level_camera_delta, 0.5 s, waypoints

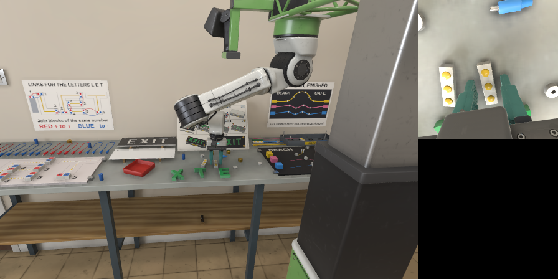R 45 516 1031, 1 100 0, 100 -1 3, 36. Base. Camera 537, 1 36 93, 100 -2 0

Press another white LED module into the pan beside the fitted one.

R500504500500500500464
